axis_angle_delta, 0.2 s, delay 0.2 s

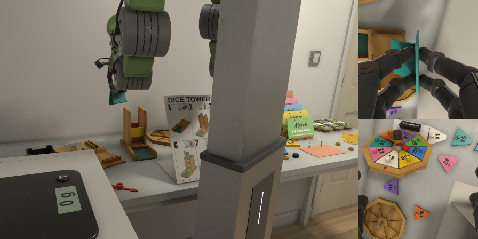R 174 -530 314, 9 -33 -94, -97 18 -16, 126, tips 18 -74 147, 18 74 147, -18 74 147, -18 -74 147. L 490 -80 249, 31 -21 -93, 90 -25 36, 0, tips 19 5 147, 18 -9 146, -18 -8 147, -18 6 146. Base. Camera -417 687 460, 59 -77 -26, -78 -62 6

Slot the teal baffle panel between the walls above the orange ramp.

right position: 0.1 -0.1 -0.1; index: 0.0 0.0 0.0; middle: 0.0 0.0 0.0
left position: -0.2 -7.4 0.3; rotation: 0.57 0.73 -0.39 18.5; gripper: 0.0; thumb: 0.0 -1.8 -1.0; index: 0.0 2.5 -1.4; middle: 0.0 2.5 -1.4; ring: 0.0 -2.2 -1.3
